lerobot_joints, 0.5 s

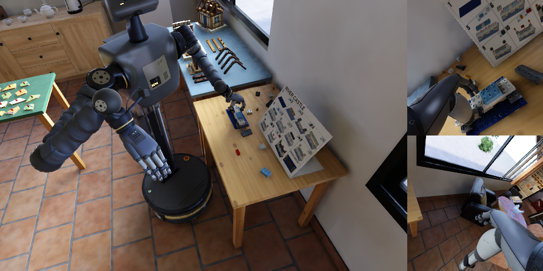R joints 63 68 -30 123 72 -99 42, 469 -318 499, 0 0 -100, 100 0 0, 96, tips 15 -12 123, 21 106 124, 4 106 125, -13 107 122, -28 104 102. L joints -47 40 3 122 -9 -65 89, 246 427 65, 0 -1 -100, -59 -81 1, 27, tips 15 -25 124, 24 -66 125, 6 -66 125, -10 -43 56, -22 -41 51. Torso joints 783. Base. Camera 911 -512 1075, -50 47 -73, 74 66 -8
{"right_j1.pos": 62.8, "right_j2.pos": 67.6, "right_j3.pos": -30.3, "right_j4.pos": 123.2, "right_j5.pos": 71.7, "right_j6.pos": -98.7, "right_j7.pos": 42.5, "right_grip.pos": 100, "right_thumb_x.pos": 14.9, "right_thumb_y.pos": -12.0, "right_thumb_z.pos": 123.1, "right_index_x.pos": 21.1, "right_index_y.pos": 105.7, "right_index_z.pos": 124.2, "right_middle_x.pos": 3.9, "right_middle_y.pos": 106.3, "right_middle_z.pos": 125.3, "right_ring_x.pos": -12.5, "right_ring_y.pos": 106.7, "right_ring_z.pos": 121.6, "right_little_x.pos": -28.1, "right_little_y.pos": 104.4, "right_little_z.pos": 102.2, "left_j1.pos": -47.2, "left_j2.pos": 40.2, "left_j3.pos": 2.6, "left_j4.pos": 122.1, "left_j5.pos": -9.1, "left_j6.pos": -64.8, "left_j7.pos": 88.8, "left_grip.pos": 28, "left_thumb_x.pos": 14.9, "left_thumb_y.pos": -24.5, "left_thumb_z.pos": 123.9, "left_index_x.pos": 23.9, "left_index_y.pos": -66.2, "left_index_z.pos": 124.9, "left_middle_x.pos": 6.2, "left_middle_y.pos": -65.9, "left_middle_z.pos": 125.0, "left_ring_x.pos": -9.9, "left_ring_y.pos": -43.0, "left_ring_z.pos": 56.1, "left_little_x.pos": -22.3, "left_little_y.pos": -41.4, "left_little_z.pos": 50.9, "t1.pos": 783.4, "forward.pos": 0.0, "left.pos": 0.0, "turn_left.pos": 0.0}

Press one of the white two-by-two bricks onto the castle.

{"right_j1.pos": 62.9, "right_j2.pos": 67.6, "right_j3.pos": -30.2, "right_j4.pos": 123.2, "right_j5.pos": 71.7, "right_j6.pos": -98.8, "right_j7.pos": 42.5, "right_grip.pos": 100, "right_thumb_x.pos": 14.9, "right_thumb_y.pos": -12.0, "right_thumb_z.pos": 123.1, "right_index_x.pos": 21.1, "right_index_y.pos": 105.6, "right_index_z.pos": 124.3, "right_middle_x.pos": 3.9, "right_middle_y.pos": 106.3, "right_middle_z.pos": 125.3, "right_ring_x.pos": -12.6, "right_ring_y.pos": 106.7, "right_ring_z.pos": 121.6, "right_little_x.pos": -28.1, "right_little_y.pos": 104.3, "right_little_z.pos": 102.2, "left_j1.pos": -49.7, "left_j2.pos": 41.3, "left_j3.pos": 6.3, "left_j4.pos": 126.6, "left_j5.pos": -6.6, "left_j6.pos": -67.9, "left_j7.pos": 88.7, "left_grip.pos": 49, "left_thumb_x.pos": 14.9, "left_thumb_y.pos": -13.9, "left_thumb_z.pos": 123.9, "left_index_x.pos": 24.0, "left_index_y.pos": -78.0, "left_index_z.pos": 125.0, "left_middle_x.pos": 6.4, "left_middle_y.pos": -79.1, "left_middle_z.pos": 125.1, "left_ring_x.pos": -9.9, "left_ring_y.pos": -42.5, "left_ring_z.pos": 59.1, "left_little_x.pos": -21.8, "left_little_y.pos": -39.9, "left_little_z.pos": 52.9, "t1.pos": 783.1, "forward.pos": 0.0, "left.pos": 0.0, "turn_left.pos": 0.0}
